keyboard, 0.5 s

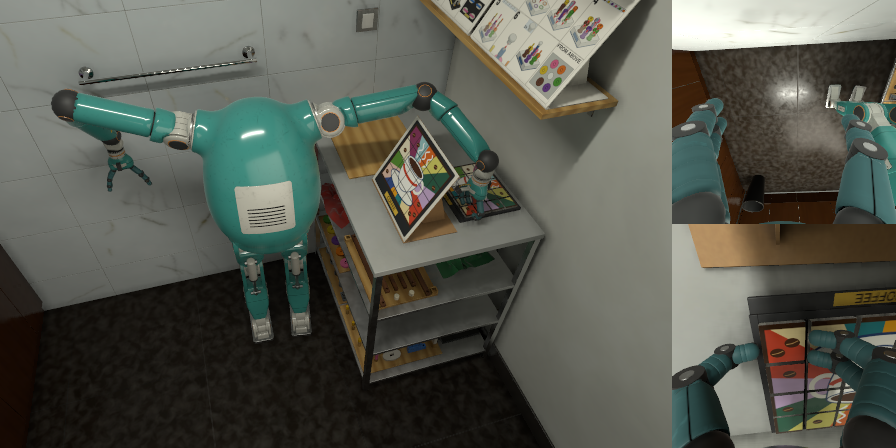R 486 1226 1250, -3 100 6, -28 -7 96, 48, tips 0 -34 130, 12 32 131, -12 32 131. L -803 1298 1456, 0 100 0, 98 0 18, 126, tips 0 75 145, 12 -74 147, -12 -74 147. Base. Camera 2109, 1 72 69, 100 -1 0

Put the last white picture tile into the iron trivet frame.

R> d9 r46 w43 k1 x1 thumb 0 2 -1
